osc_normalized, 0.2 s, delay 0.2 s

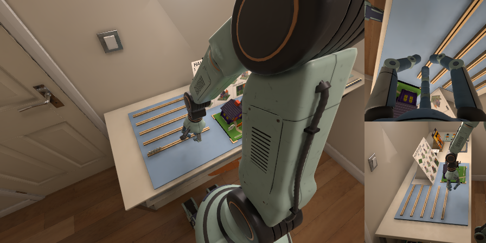R 315 -22 105, -1 -1 -100, 100 0 -1, 21, tips 0 -19 146, 16 9 147, -16 9 146. Base. Camera 37 178 709, 51 -26 -82, -45 -89 0

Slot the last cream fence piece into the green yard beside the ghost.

[0.062, 0.279, -0.012, -0.003, -0.006, 0.000, 0.70, 0.000, 0.000, 0.000, 0.000, 0.000, 0.000, 0.000, 0.000, 0.000, 0.000, 0.000, 0.000]
